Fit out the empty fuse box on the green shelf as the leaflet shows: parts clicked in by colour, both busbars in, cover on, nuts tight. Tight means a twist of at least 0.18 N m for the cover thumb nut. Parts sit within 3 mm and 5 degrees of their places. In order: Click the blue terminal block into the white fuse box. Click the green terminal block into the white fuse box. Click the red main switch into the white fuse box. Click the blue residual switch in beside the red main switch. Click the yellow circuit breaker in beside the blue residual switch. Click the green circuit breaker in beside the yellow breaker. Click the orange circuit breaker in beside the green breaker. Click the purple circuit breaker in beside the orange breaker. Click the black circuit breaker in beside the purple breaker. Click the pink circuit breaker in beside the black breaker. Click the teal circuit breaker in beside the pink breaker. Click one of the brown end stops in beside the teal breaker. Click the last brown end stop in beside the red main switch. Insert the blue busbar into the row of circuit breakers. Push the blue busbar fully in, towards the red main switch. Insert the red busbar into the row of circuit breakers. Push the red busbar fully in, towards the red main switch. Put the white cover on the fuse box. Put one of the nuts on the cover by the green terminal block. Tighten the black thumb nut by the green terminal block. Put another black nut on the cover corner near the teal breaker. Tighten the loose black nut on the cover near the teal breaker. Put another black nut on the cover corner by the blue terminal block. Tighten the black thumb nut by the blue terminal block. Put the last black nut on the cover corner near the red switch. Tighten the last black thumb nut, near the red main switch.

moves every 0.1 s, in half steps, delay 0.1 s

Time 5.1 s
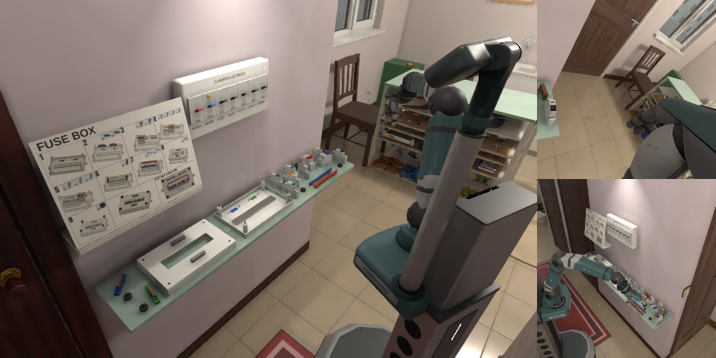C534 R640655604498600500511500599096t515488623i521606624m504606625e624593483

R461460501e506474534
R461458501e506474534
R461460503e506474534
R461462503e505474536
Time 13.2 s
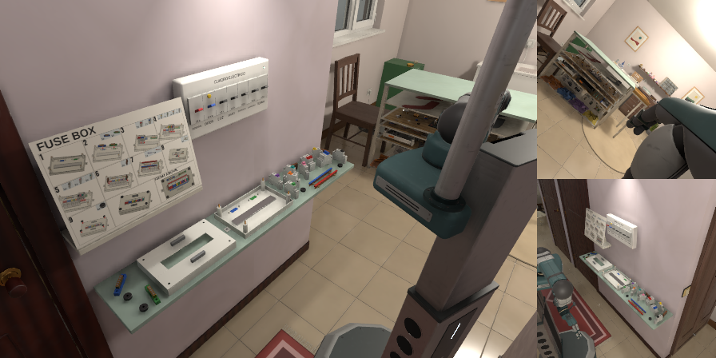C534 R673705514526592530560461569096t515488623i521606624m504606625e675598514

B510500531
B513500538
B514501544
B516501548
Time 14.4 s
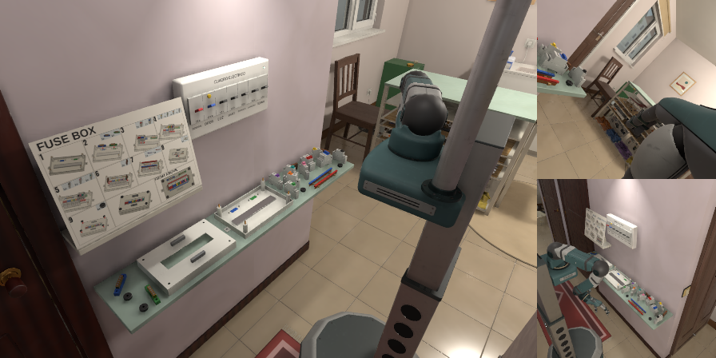C534 R621705542510592538524461589096t515488623i521606624m504606625e623598543

B526502581
B527502583
B528502585
B528503586
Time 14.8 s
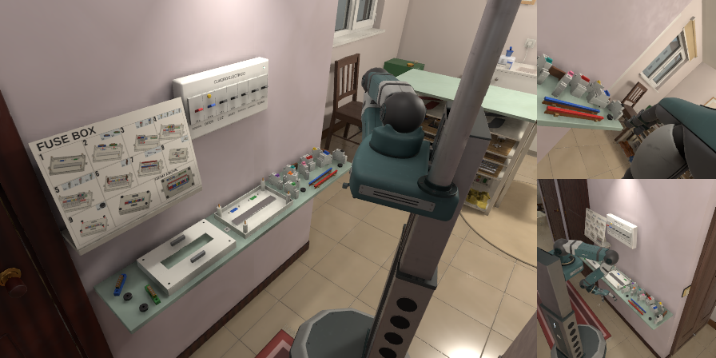C534 R590705546501592539502461592096t515488623i521606624m504606625e591598548

B529503588
B529503590
B529503586
R447508492 B529503586
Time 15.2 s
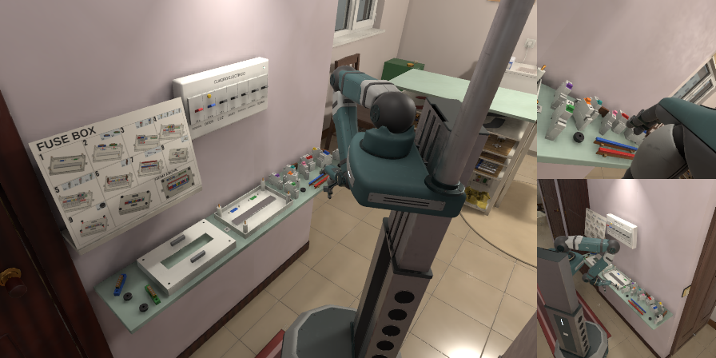C534 R560704543489592538479460589096t515488623i521606624m504606625e557598545

B529503585
B528502584
B527502582
B526502581
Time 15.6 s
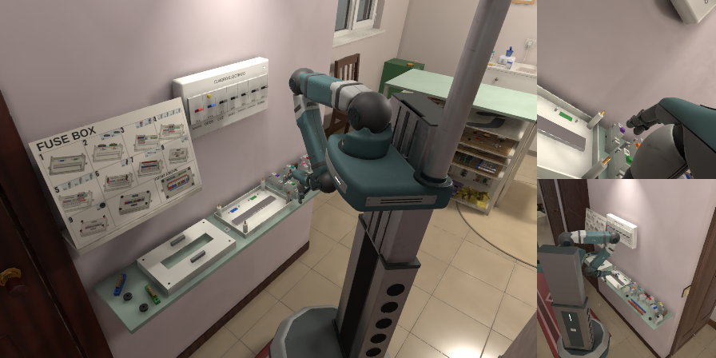C534 R527705531481592534456461581096t515488623i521606624m504606625e524598534

B526502580
B525502577
B524502573
B525502571
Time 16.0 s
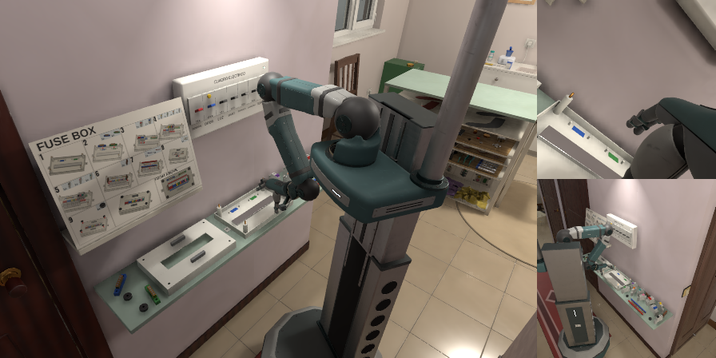C534 R501705513473592530439460568096t515488623i521606624m504606625e498597516

B523502565
B521502560
B519502556
R487500473 B518502551
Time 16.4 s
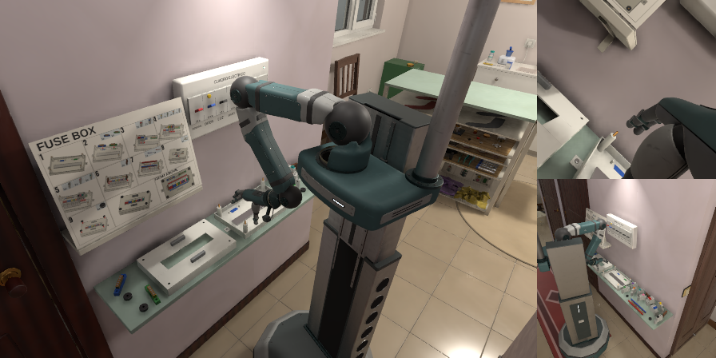C534 R481705495468592523426461555096t515488623i521606624m504606625e479595496

B516501547
B515501541
B513501537
B511501532
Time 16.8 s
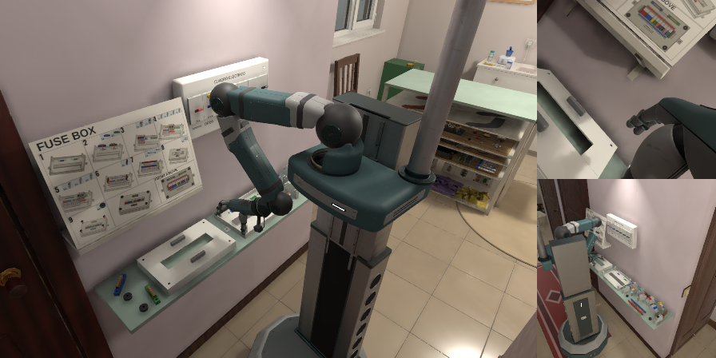C534 R470705480466592518419461544096t515488623i521606624m504606625e468595480

B508501527
B506501522
B504501516
R489502461 B503501510
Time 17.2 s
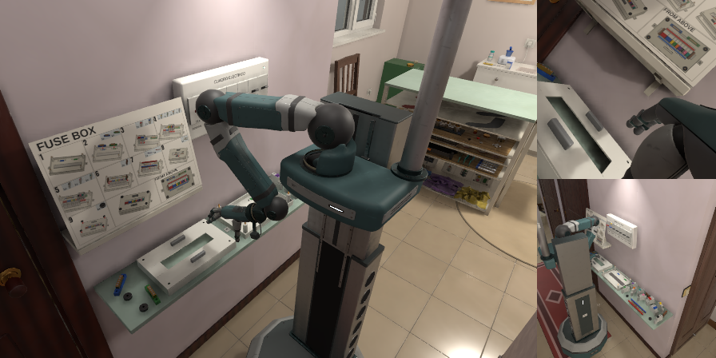C534 R466705470464592515416461537096t515488623i521606624m504606625e463597470

hold
hold
R486504489
hold
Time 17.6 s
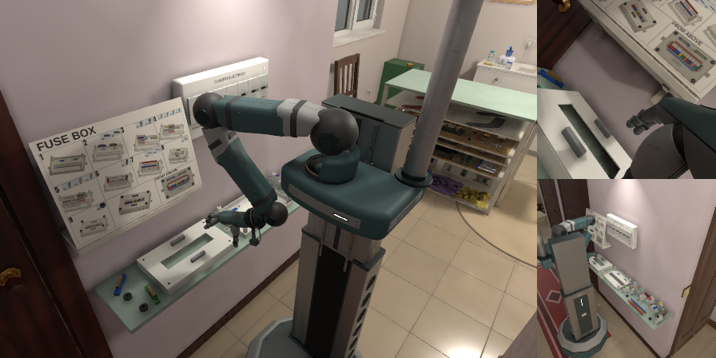C534 R465705464464592516415460535096t515488623i521606624m504606625e462596468

hold
hold
hold
hold
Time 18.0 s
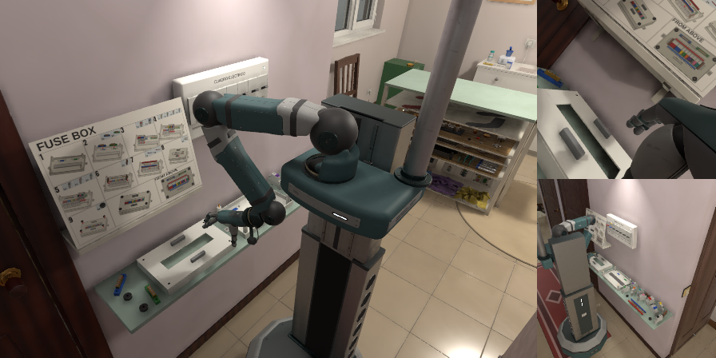C534 R463705466464592515415461536096t515488623i521606624m504606625e462596468

hold
hold
R495500473 B500500500
R506494458505492497500
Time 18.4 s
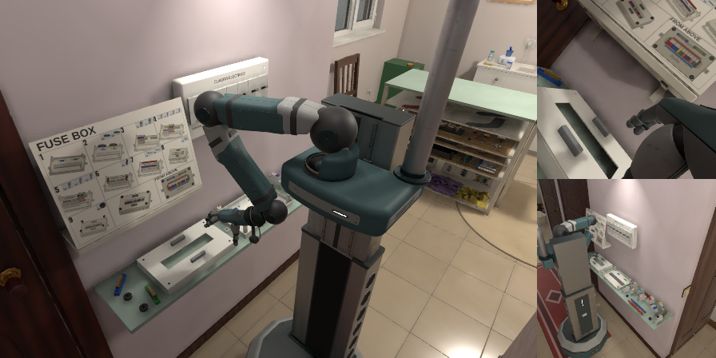C534 R465705466464592515415461535096t515488623i521606624m504606625e462596468

R521488445507486495500
R515490452505490495500
hold
hold
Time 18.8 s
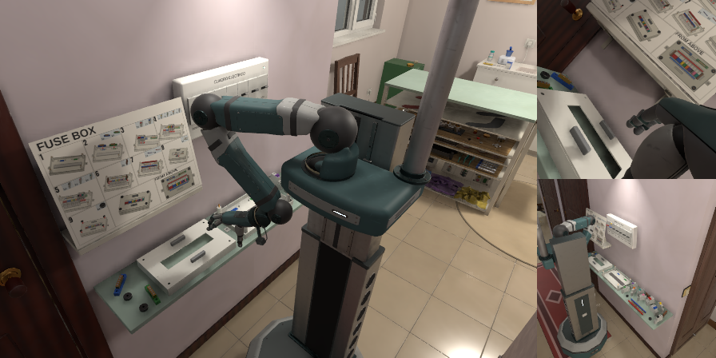C534 R468703461465593515412462528096t515488623i521606624m504606625e461597464

hold
R493504474502500500500
R495506475
hold
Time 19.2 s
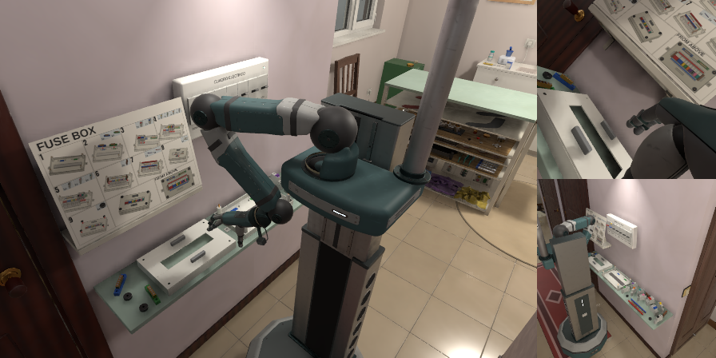C534 R469703461465593515412462528096t515488623i521606624m504606625e461597464

hold
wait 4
R467506469500494498500t500511501i500489501m500488500
R442512462501488494500
R420516458502484490500t500513501i500487500m500488500
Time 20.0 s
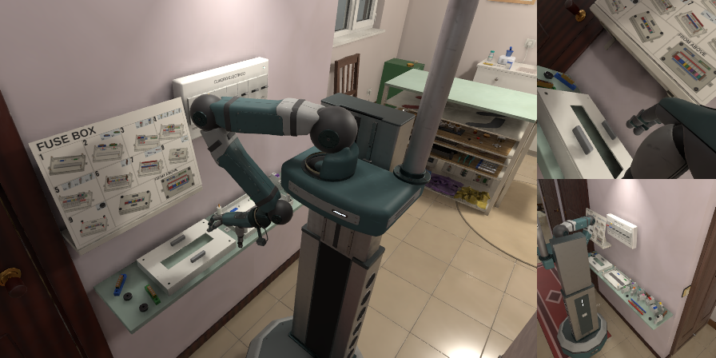C534 R467703460465593515411463526096t515491624i521602625m504603625e460596463

R411516454504482489500t500512500i500489500m500488500
R405516453505482487500t500512500i500488500m500488500
R405516453505484487500t500512500i500488500m500488500
R405516453504486489500t500511500i500488500m500488500
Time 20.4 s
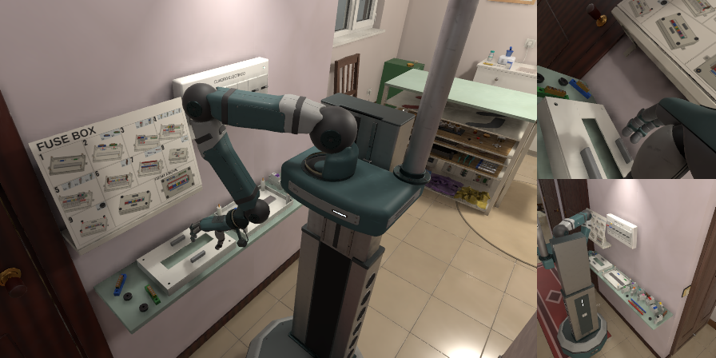C534 R450707457471595512406469513064t515507625i521585625m504586625e459586454

R406518451504486489500t500510500i500488500m500488500
R408522452504486489500t500509500i500488500m500488500
R409524454504488489500t500509500i500495500m500493500
R415526455504490489500t500509500i500495500m500495500
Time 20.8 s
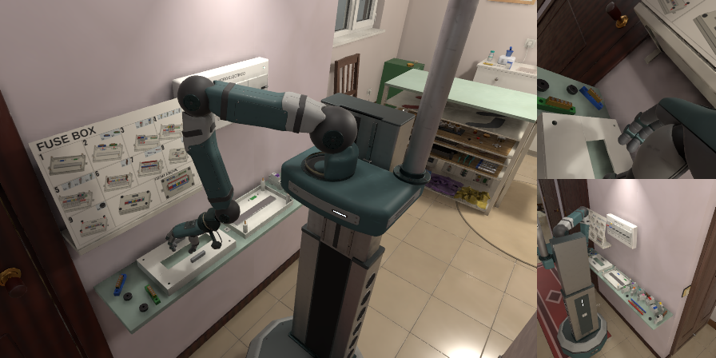C534 R431711452478597512403477502036t515520625i521570626m504571626e458580448

R428526460506490491500t500503499i500496499m500498499
R456518465t501514496i500487497m500493498
Rt500505499i500496499m500498499
Rt501514497i500493498m500496499
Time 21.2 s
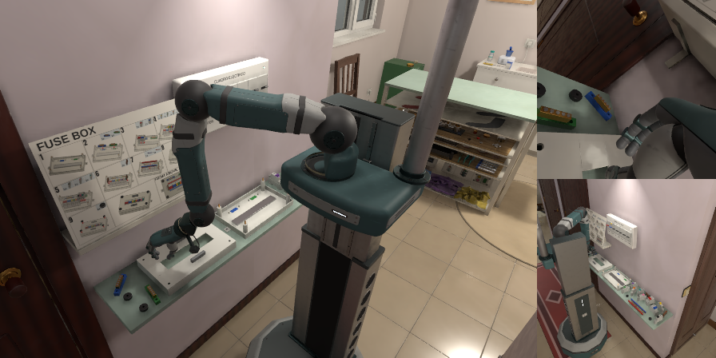C534 R417716449483598513402484494020t515529623i521562624m504565625e457582444

Rt500497501i500503501m500501501
Rt499494502i500506502 B501500500
Rm500502501 B510500501
B525500504
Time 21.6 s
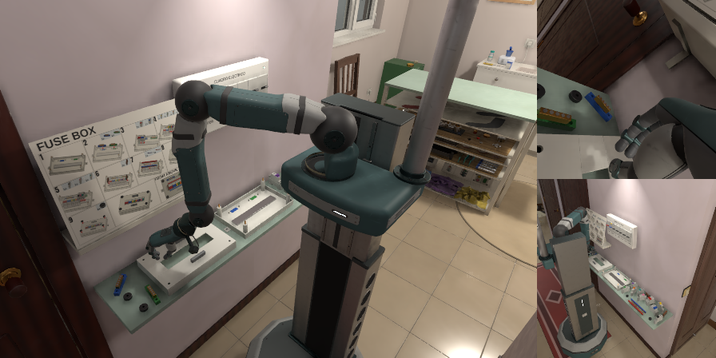C534 R417716449483598513402483494014t516533623i521561625m504564625e457582444

Ri500501500 B541500506
B549500506
B547500505
B538500505
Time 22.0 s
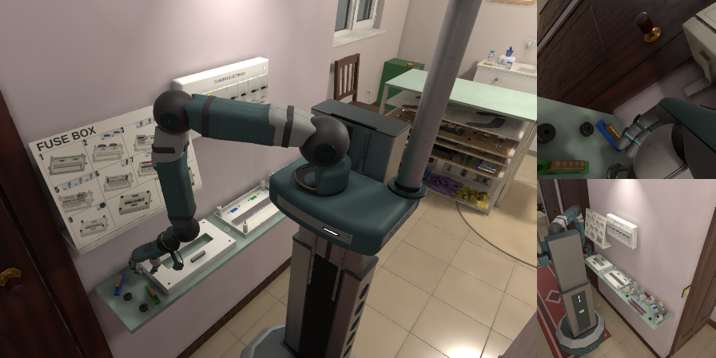C534 R406716431483598514402483493021t515529624i521565625m504565625e447582431

B524500503
hold
hold
hold
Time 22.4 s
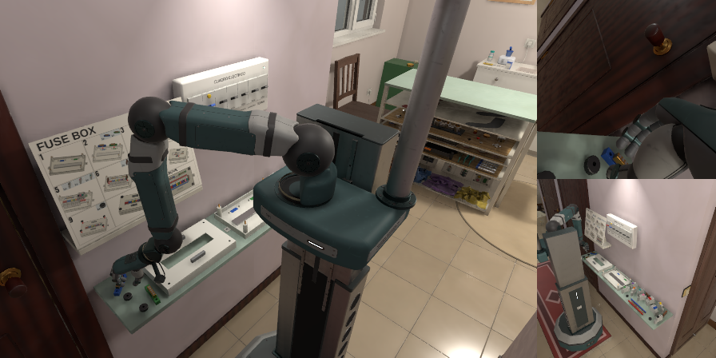C534 R399716422483598514402484492021t515529624i521565625m504565625e440582422

hold
hold
hold
hold
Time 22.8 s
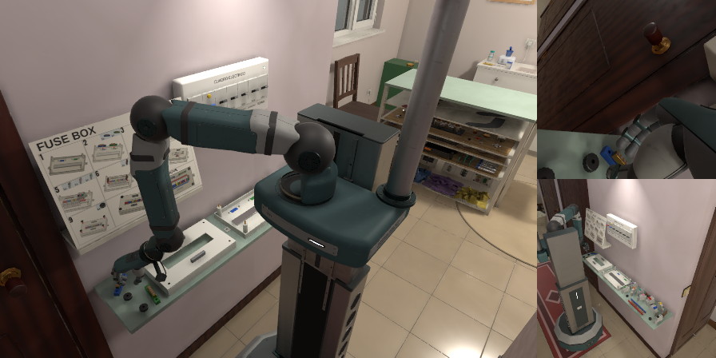C534 R399716423483598513402483492021t515529624i521565625m504565625e440582422

hold
hold
hold
R479512516502502500500
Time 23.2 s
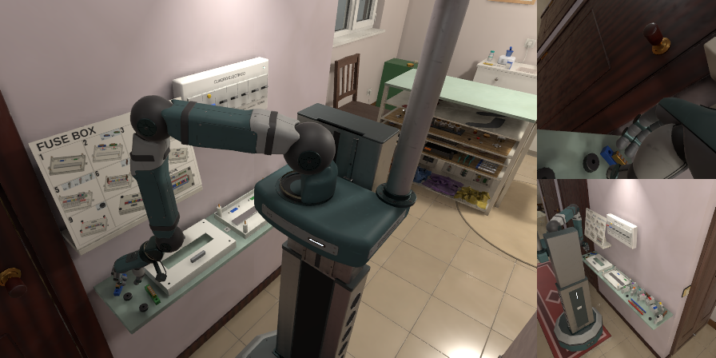C534 R399716423483598513402483492021t515529624i521565625m504565625e440582422

R457522530504502501500
R441530540506502501500
R441536542506502499500
R452538536
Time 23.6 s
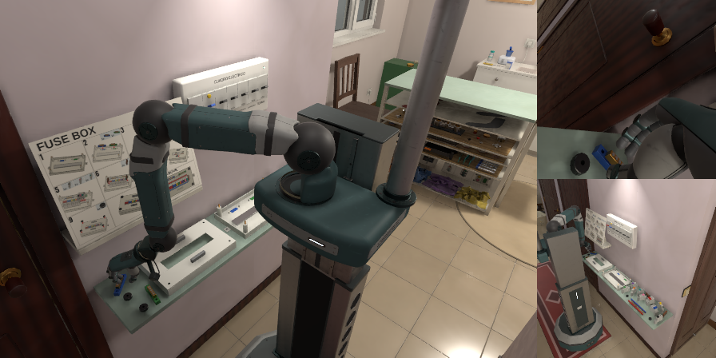C534 R392719428482597516402483493021t515529624i521565625m504565625e440586424

R467538524502502500500
R483536513
R495532505
R500520502
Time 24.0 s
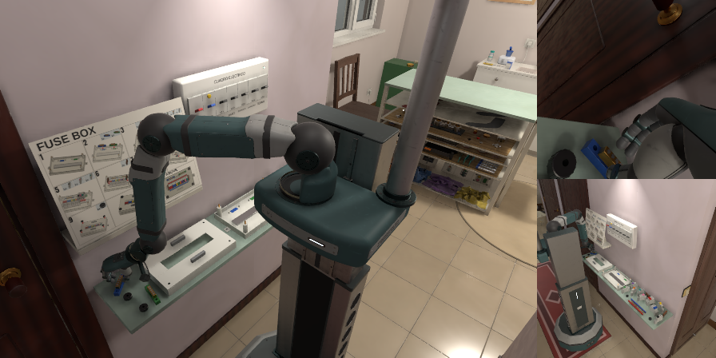C534 R384727434483597518401484494021t515529624i521565625m504565625e440595427

hold
hold
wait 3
R500504500
hold
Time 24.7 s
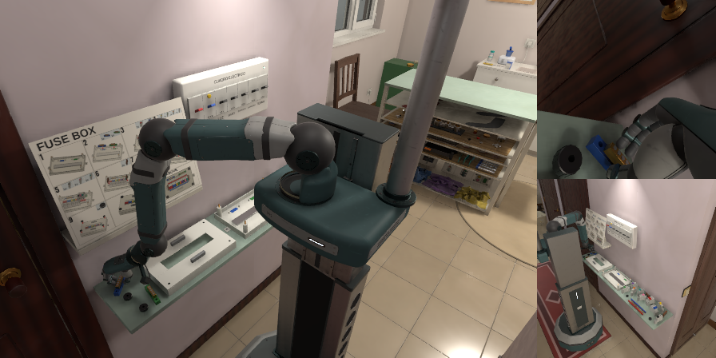C534 R384729434483597518401484494021t515529624i521565625m504565625e440598427

hold
hold
R500502500502498500500t500506500i500495500m500495500
R502502500
Ri500495500m500495500
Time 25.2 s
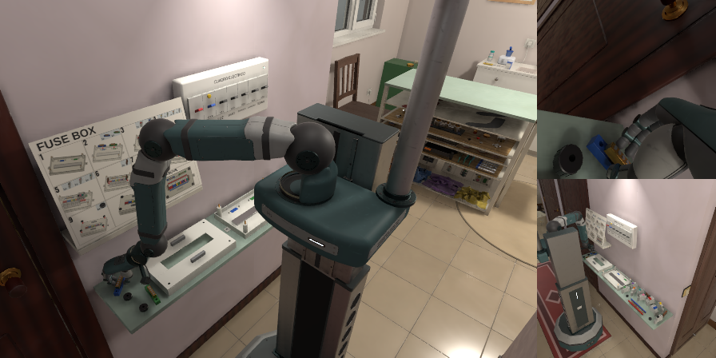C534 R384730434483597518402484493019t515530625i521564625m504564625e440598427

Rt500505500i500495500m500495500
Rt500505500i500495500m500495500
Rt500503500i500494500m500495500
Rt501504498i500497499m500499499
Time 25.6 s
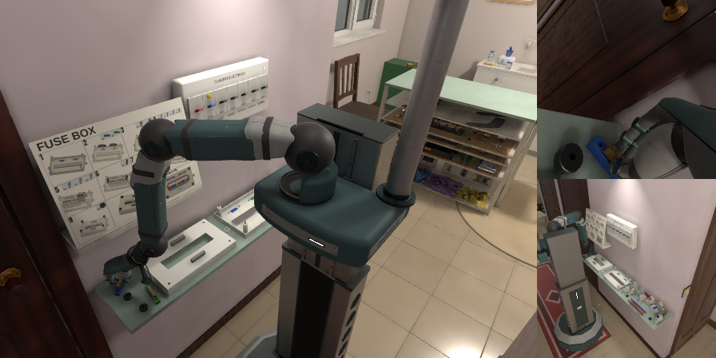C534 R384729434483597519402484493007t515535625i521558626m504558626e440598427

R500500500t501510496i499495497m500498498
R502484500t502516494i499492496m500497497
R510466502502500502500
R536454505502500509500i500491497m500496498
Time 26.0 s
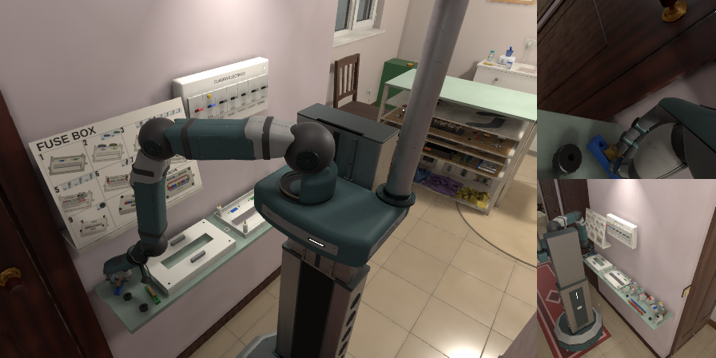C534 R385728434483597519402484493006t515537624i521557625m504557625e440596427

R565454511505502515500
R586460521505504517500
R594468530506508513500
R591478546503514505500
